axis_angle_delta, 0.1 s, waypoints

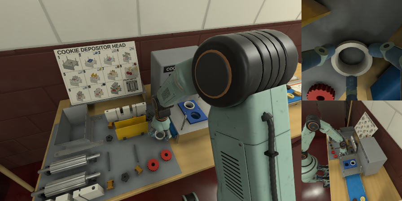R 400 30 809, 0 0 -100, 0 -100 0, 53, tips 0 -34 146, 30 17 146, -30 17 146. Base. Camera 56 186 1437, 68 -21 -70, -29 -96 0

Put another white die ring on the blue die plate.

position: 0.7 -0.6 5.5; rotation: 0.31 -0.54 0.78 0.9; gripper: 3.8; thumb: 0.0 1.0 -0.3; index: -1.4 -0.7 -0.4; middle: 1.3 -0.8 -0.4
base: 0.0 0.0 0.0
